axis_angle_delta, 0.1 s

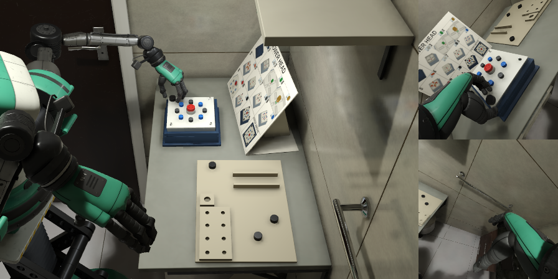R 438 -271 547, 0 0 -100, 100 0 0, 96, tips 15 -12 123, 21 106 124, 4 106 125, -13 107 122, -28 104 102. L 280 625 94, -2 0 -100, -98 20 2, 38, tips 17 -20 124, 24 -74 125, 6 -73 125, -10 -41 60, -22 -40 54. Base. Camera 665 -671 1154, -13 71 -69, 98 19 1

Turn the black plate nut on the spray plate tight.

right position: 0.1 0.0 0.0; thumb: 0.0 0.0 0.0
left position: 0.1 0.0 0.0; rotation: 0.01 -0.02 1.00 19.6; gripper: 3.8; thumb: -0.2 0.0 0.0; index: 0.0 0.0 0.0; middle: 0.0 -0.1 0.0; ring: 0.0 0.2 0.4; little: 0.0 0.1 0.3
base: 0.0 0.0 0.0
